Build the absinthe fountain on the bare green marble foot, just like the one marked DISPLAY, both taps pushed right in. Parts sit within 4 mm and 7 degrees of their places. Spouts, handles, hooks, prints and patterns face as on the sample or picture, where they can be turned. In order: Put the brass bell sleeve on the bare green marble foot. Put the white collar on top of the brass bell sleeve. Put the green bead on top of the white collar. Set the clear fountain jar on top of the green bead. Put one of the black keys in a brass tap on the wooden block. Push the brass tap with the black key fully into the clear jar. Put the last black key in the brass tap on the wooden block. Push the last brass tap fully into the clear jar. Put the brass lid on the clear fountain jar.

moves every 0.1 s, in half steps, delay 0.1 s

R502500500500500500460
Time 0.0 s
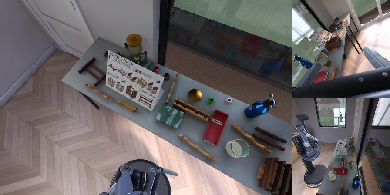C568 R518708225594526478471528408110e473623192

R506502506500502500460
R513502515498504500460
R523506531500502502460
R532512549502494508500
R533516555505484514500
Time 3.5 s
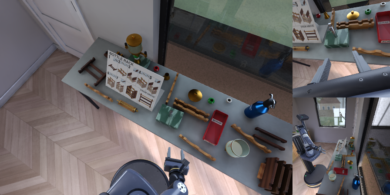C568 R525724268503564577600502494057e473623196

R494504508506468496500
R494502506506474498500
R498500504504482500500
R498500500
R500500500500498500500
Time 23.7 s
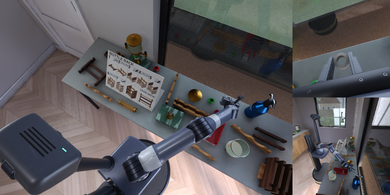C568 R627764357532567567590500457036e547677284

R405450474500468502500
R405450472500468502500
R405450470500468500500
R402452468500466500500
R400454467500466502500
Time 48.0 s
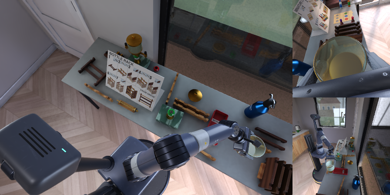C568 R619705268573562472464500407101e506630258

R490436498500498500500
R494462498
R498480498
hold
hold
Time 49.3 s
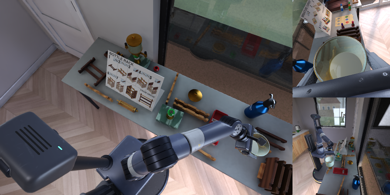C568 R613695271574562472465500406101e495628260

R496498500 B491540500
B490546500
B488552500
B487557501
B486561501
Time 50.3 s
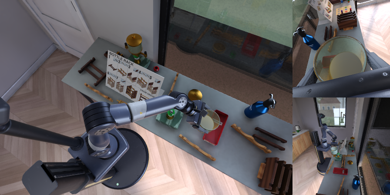C568 R559695302574562473465500406101e439628292

B484568500
B485566500
B486562501
B487558501
B487554500
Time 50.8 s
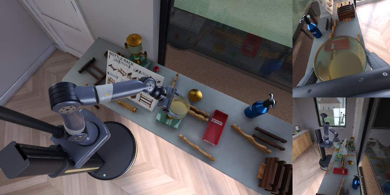C568 R527695321574561473465500406101e408628310

B488551500
B490545500
B492538500
B493530500
B494524500
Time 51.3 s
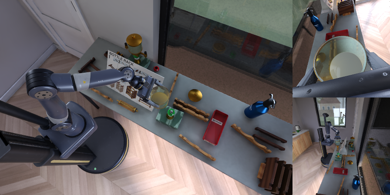C568 R505695334574561473465500406101e387628322

B496516500
B498509500
hold
hold
hold
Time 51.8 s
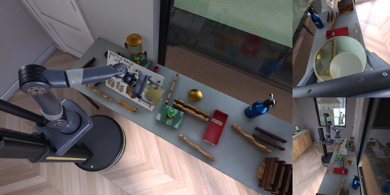C568 R500695337574561473465500406101e383628324

hold
hold
R494506500
R490516502
R484532507
R480546509
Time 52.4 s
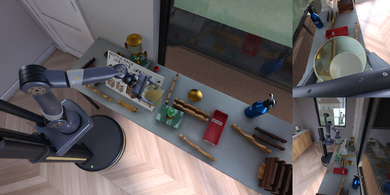C568 R499698337574561473465500406101e384628325

R486552505
R498546500
R508532496
R512516495
R508504496
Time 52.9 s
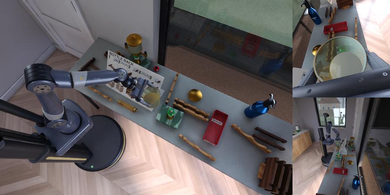C568 R498710338574561473465500406101e388630327

hold
hold
hold
R510496496
R524496489
R541498482
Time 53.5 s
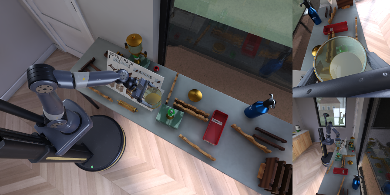C568 R500710337574562473465500406101e390631327

R555498479
R563500477
R563498475
R563496477
R561496477
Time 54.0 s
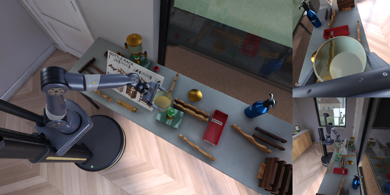C568 R516711331574562473465500406101e402637326

R557498477
R547500482
R528508489
R508514496
R498516500
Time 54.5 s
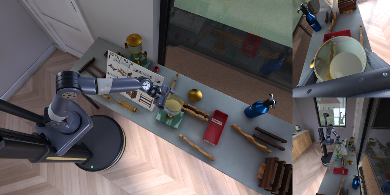C568 R529712327574562473465500406101e410642326

R496514500
R496516500
R498514500
R498512500
R498508500
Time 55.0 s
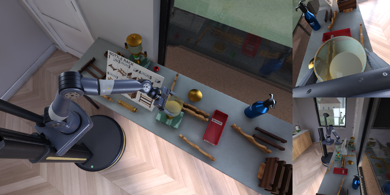C568 R529717327574561472465500406101e411643326

R496508500
R498508500
hold
hold
R498510498502500502510
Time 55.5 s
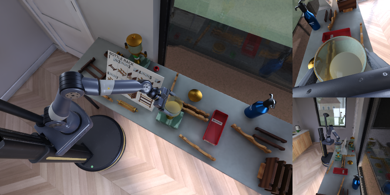C568 R528718327574561472465500406101e412643326

hold
hold
hold
R496490500
R494478500
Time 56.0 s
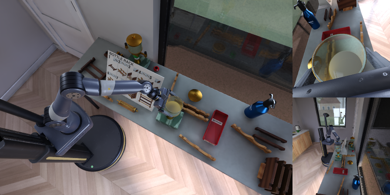C568 R528719327574562473465500406110e412644326

R492460502
R488444505
R478432509500500498460
R463430518500500500460
R445436529500500500460
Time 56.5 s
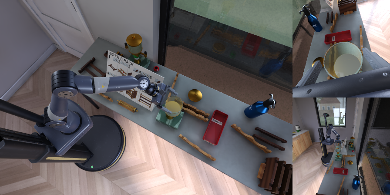C568 R523704329574562473465500406096e403637326

R428446537500498500460
R416456546500498500460
R412460552500498500460
R414470556500500500460
R415480562500500500500
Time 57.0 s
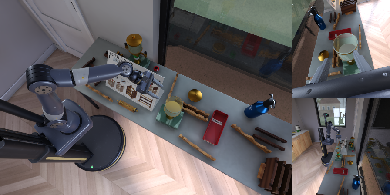C568 R502692343575561474467500406051e385628326

R419488566500498502500
R419496572
R421502574500498500500
R423506574
R425510576
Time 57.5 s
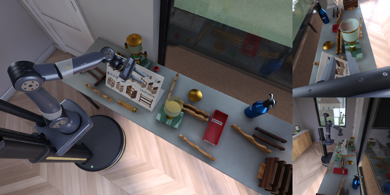C568 R480691362575561475468500405029e374626328

R427514577500498502500
R427516575
R427518577500498500500
R429518577500498500500
R429518577
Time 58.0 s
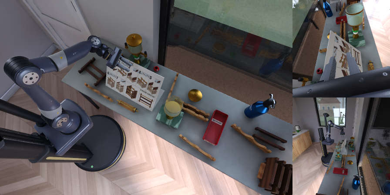C568 R460696384575561476470500405029e370626335

R429516575
R427518577500498500500
R431518575
R429518575500498502500
R429520577500498502500
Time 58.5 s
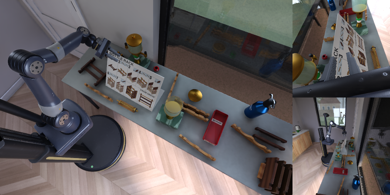C568 R440700406576561477471500404029e368630347

R433524575500498500500
R435530577
R437536577502498500500
R441544575
R445550571500496500500
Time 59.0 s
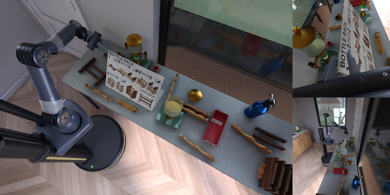C568 R423710427576561478472500404029e365639364

R449560570
R455566568
R463572564
R467580560502498502500
R473586557502496500500
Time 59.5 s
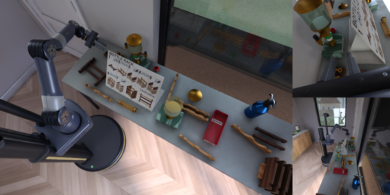C568 R411729446576561479474500404029e361655383

R476586553500496500500
R478586551
R478588551
R484586545502498500500
R496584534
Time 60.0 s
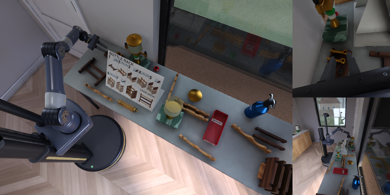C568 R405753461577561480475500403029e358677397

R503568520
R508546506
R508522500
R506508498
hold
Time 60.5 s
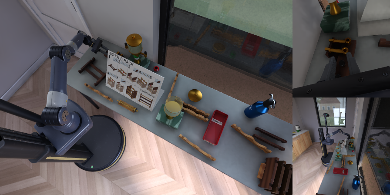C568 R406765464577561481476500403029e359687401

hold
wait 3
R502496496
R502496494
hold
hold
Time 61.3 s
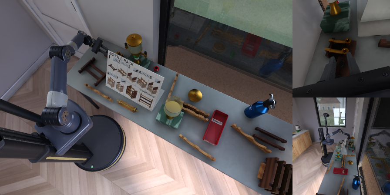C568 R406764463577561481476500403029e359686401

hold
R498506502
R498516504500498500500
R500528506
R504534504
R506530502
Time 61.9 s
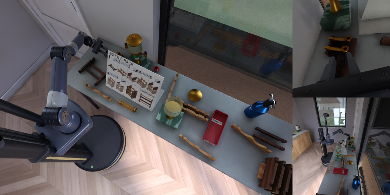C568 R407770465577561481477500403029e359692402

R506520498
hold
R502500498
R500498498500500502471
hold
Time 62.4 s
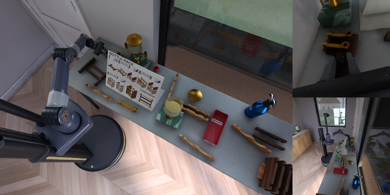C568 R407773465577561482477500403029e360694403

R500498496500500500500
hold
hold
hold
hold
R502488498
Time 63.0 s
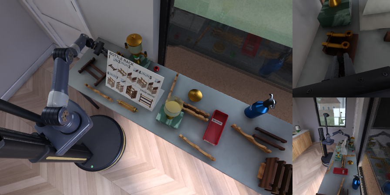C568 R407773465577562481477500403015e360694403

R502476498
R500462498
R500456498
R500460498500496500500
R502468496500492500500
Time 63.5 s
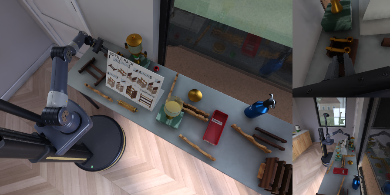C568 R407764465577562482478500403015e360687401

R504476498500484500500
R506484498500476500500
R508490496502470500500
R508494496502466500500
R506496496500464500500
